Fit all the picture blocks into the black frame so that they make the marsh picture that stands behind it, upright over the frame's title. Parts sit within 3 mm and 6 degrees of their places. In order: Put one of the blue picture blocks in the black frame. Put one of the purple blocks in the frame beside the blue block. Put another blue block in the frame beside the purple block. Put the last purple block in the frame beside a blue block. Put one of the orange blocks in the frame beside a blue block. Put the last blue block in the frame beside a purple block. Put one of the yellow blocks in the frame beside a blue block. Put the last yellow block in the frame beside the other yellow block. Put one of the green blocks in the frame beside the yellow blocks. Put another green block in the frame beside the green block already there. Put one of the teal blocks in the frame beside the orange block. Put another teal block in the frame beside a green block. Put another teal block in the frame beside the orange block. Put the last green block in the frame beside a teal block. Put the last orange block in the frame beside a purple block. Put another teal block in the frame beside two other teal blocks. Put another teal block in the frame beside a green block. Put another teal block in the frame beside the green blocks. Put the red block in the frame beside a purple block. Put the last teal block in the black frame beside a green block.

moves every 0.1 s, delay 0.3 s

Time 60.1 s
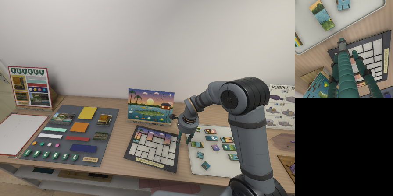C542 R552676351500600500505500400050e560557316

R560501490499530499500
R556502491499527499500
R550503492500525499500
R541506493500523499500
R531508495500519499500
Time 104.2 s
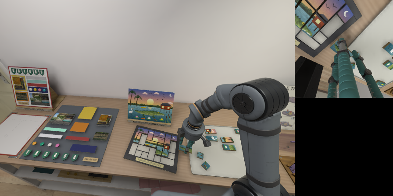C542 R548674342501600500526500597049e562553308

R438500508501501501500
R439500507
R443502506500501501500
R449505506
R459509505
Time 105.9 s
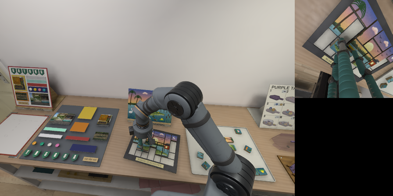C542 R491681350500600500530500595049e522565321

R500504500
R500503500500500500510
R500501500500500500506
hold
hold
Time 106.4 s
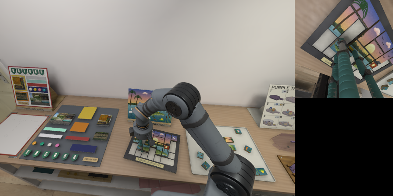C542 R491683350500600500530500595049e521567322

hold
hold
R500493500
R503487500500499500494
R516485498500497500500
R532487495500495500500
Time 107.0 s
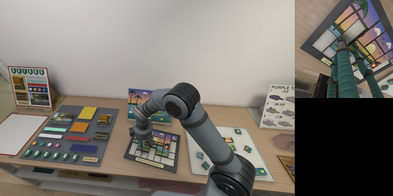C542 R491683349500600500530500595056e521567322

R548491493500494500500
R558495491500493500500
R561498490499492499500
R561500490499491499500
R562500491499491499500
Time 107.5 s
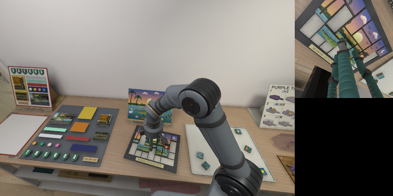C542 R507677347499600501523499597050e532560318

R563500491499491500500
R563500490500491500500
R562501490500491499500
R558502491500491499500
R552503493500492499500
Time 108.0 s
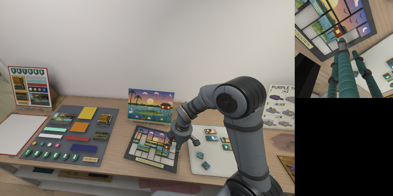C542 R541677341499600500506500600050e553554311

R542506494499493499500e525504493
R531509495499494499500e517505500
R517510497500496499500e508506505
R505510500
R500507501
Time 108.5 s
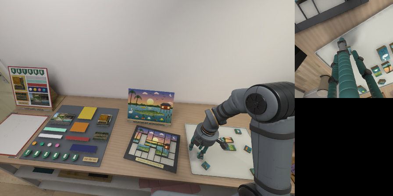C542 R568679336499600500491500600050e570554306

hold
hold
hold
R499504501
R499508502
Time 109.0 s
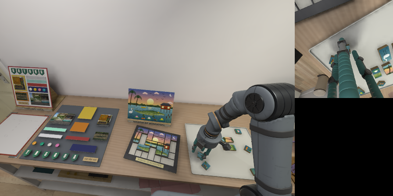C542 R571682335500600500489500599050e573556308

R499508502
R499505501
R500502501
hold
R500500500
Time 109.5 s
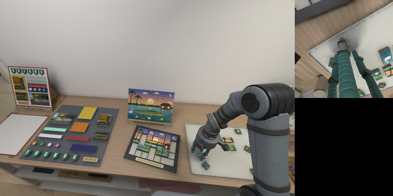C542 R570685336500600500489500599050e572558311

R500500500500500500488
hold
hold
hold
hold
hold
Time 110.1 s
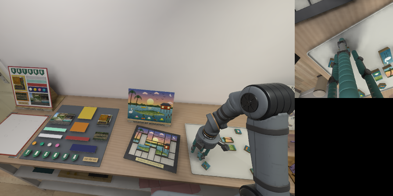C542 R570685336500600500489500599046e572558311

R500500500500500500496
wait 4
R500496500
R499491499500501500500
R497485500500507500500
R493480500500514500500
R482479501500523500500
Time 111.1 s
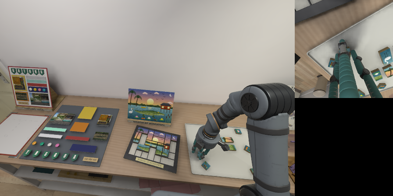C542 R570685336500600500489500599041e572557310

R469483501500531500500
R458489501499537500500
R454495502499541500500
R454499502500543500500
R457502502501543500500
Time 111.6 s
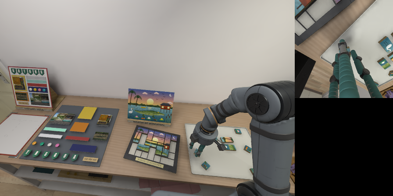C542 R562675337500600501522499597041e568552305

R462505501501540501500e480507505
R468507501500538501500
R479510500500532501500
R487512501500523501500
R494511501501513501500
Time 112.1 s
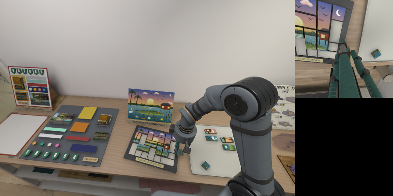C542 R539675338501600500583499555041e555553308

R499508500
R500504499
hold
hold
hold
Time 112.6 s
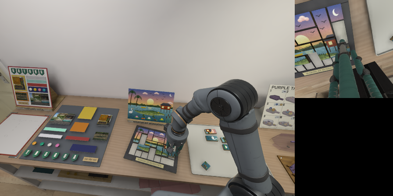C542 R533680338500600500598500522041e549557311

R501503500
R501507500
R500507500
R500505500
R500504500
R500503500500500500510
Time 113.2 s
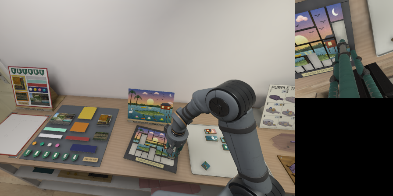C542 R533682338500600500598500522041e549558312

R500501500500500500506
hold
hold
hold
hold
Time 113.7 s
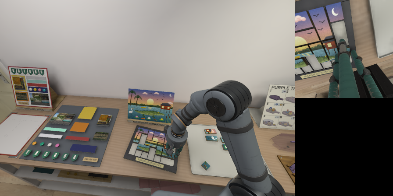C542 R533684338500600500598500522046e548559313

R500493501500499500500
R503486502500497500516
R517484507500491500500
R533487513499483500500
R548492519499477500500
R557496523500473500500
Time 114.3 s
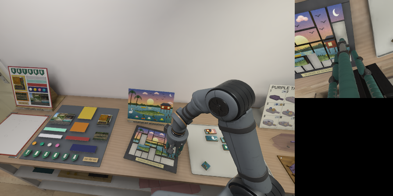C542 R533681339500600500597500524047e549557312

R561499524500469500500
R562500524500467500500
R562501524500466499500
R561501525501467499500
R557501523501468499500
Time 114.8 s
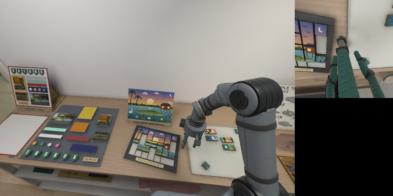C542 R559677348499600500578501563063e566556313

R552503521501470499500
R543506518501473499500
R533509514500478499500
R518511508500486499500
R506511503501494499500
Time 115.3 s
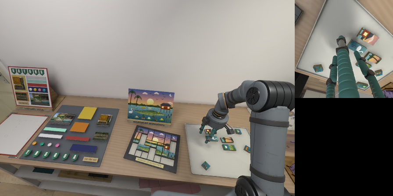C542 R591677359499600500529501596063e584562319

R501507501
hold
hold
R499500500
hold
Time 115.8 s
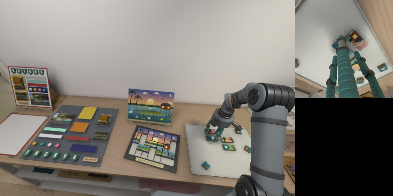C542 R600682363500600500507500600063e589567323

R500504500e501504498
R501508500
R501508500
R500505500
hold
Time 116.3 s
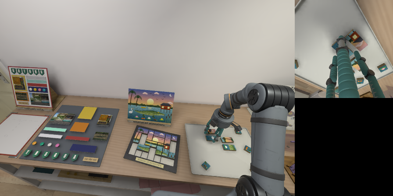C542 R600683363500600500507500600063e589567322

hold
R500500500500500500484
hold
hold
hold
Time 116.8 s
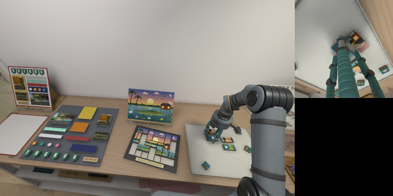C542 R600685363500600500507500600063e590569323

hold
hold
R500500500500500500496
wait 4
R500494500
R499486500
R490479498500496500500
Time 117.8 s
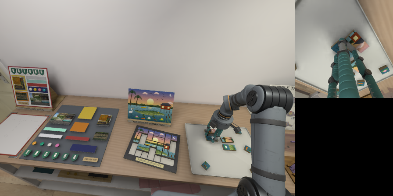C542 R600685363500600500507500600049e590569323

R478476496500492500500
R461480494499489500500
R447487492499487500500
R441495491499485500500
R440498491499484500500
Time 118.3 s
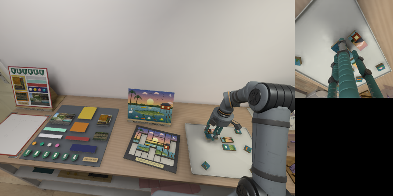C542 R596677362500600501501499600049e586563319

R439500491500483501500
R439500491500482501500
R439500490500481501500
R439500490499481501500
R439500491499481501500e467503500
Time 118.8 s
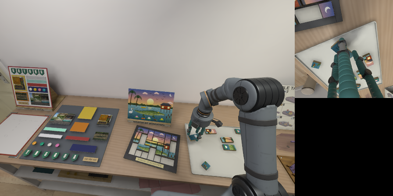C542 R565674359501600500473500596049e569558317

R439500491500480501500
R440500490500480501500
R440500491500481500500
R440500492500481500500
R439500491500481501500
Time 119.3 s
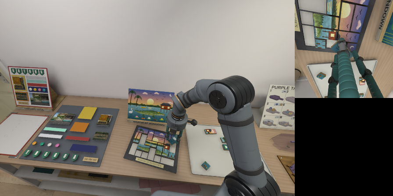C542 R532674354500600500441500581049e550558318

R438500491500482501500
R440501491500484501500
R445503492500485501500
R451504493500486501500
R462508494500488501500
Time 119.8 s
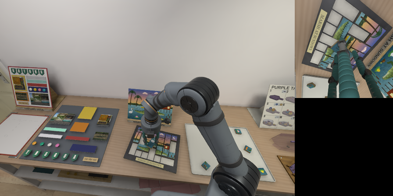C542 R498674350501600500416500555049e528560319

R472512496500490500500
R486513498500493501500
R496511500e497510502
R500506500
hold
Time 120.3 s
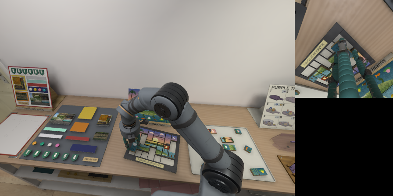C542 R475677347501600500405501533049e511566321

R500500500
hold
hold
hold
hold
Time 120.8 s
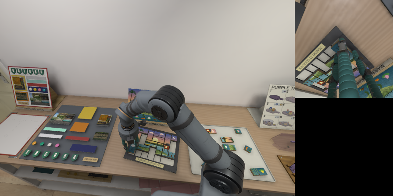C542 R473680347499600500405500530049e510569321

R500500499
hold
hold
hold
R501503500
R501506500
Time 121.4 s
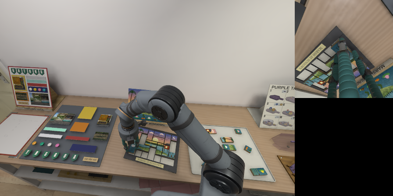C542 R473680347500600500405500530049e510569321

R500507500
R500506500
R500504500
R500502500500500500510
R500501500500500500506
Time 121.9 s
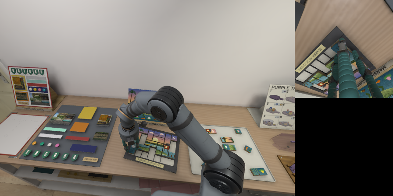C542 R474683347500600500405500530049e510570321

hold
hold
hold
hold
R500493500
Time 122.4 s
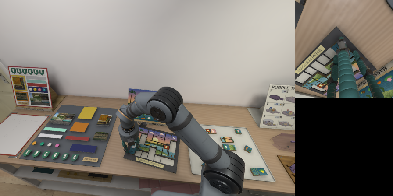C542 R474684347500600500405500530056e509570322

R503487500500501500507
R517485501500504500500
R533486501500508499500
R548491501500511500500
R557496501500512500500
R562498501500513500500
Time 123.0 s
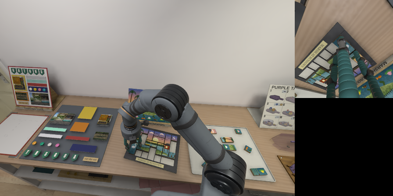C542 R481678347500600500407500536063e516565320

R562499501500514499500
R562500501499515499500
R562500502499516499500
R562500502500517500500
R562500501500518500500e540496493
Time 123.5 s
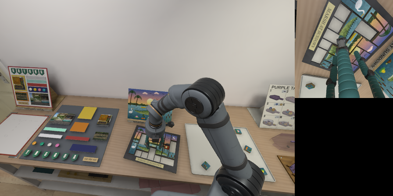C542 R510677347500600501417499556063e533559317

R563500501499518499500e540498492
R563500501500518499500
R562500502500518499500
R562500502500518499500
R562500502500518499500
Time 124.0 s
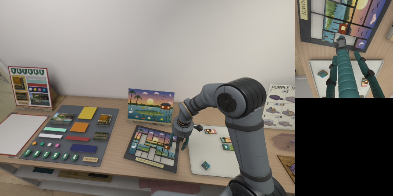C542 R544676347499600500439500580063e555556313

R562500501500518499500
R562500501500517499500
R563500502500517499500
R563500502500516499500
R562501502500515499500
